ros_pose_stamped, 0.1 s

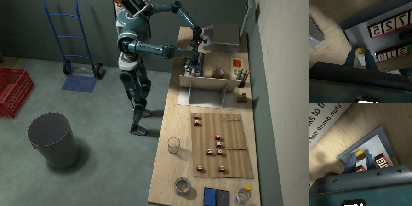R 523 -126 52, 1 0 -100, -92 39 -1, 25. L 525 169 51, 0 0 -100, -56 -83 0, 27. Base. Camera 520 -1734 1560, -13 64 -76, 99 17 -3
right_pose: {position: {x: 0.5229, y: -0.1256, z: 0.0520}, orientation: {x: -0.553, y: 0.833, z: -0.001, w: 0.005}}
right_gripper: {position: 0.0253}
left_pose: {position: {x: 0.5251, y: 0.1692, z: 0.0513}, orientation: {x: 0.956, y: -0.294, z: 0.002, w: 0.001}}
left_gripper: {position: 0.0267}
base: {forward: 0.0000, left: 0.0000, turn_left: 0.000}

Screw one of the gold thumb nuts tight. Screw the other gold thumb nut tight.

right_pose: {position: {x: 0.5229, y: -0.1256, z: 0.0520}, orientation: {x: -0.545, y: 0.838, z: -0.001, w: 0.005}}
right_gripper: {position: 0.0002}
left_pose: {position: {x: 0.5251, y: 0.1686, z: 0.0514}, orientation: {x: 0.953, y: -0.302, z: 0.003, w: 0.004}}
left_gripper: {position: 0.0001}
base: {forward: 0.0001, left: -0.0002, turn_left: 0.000}
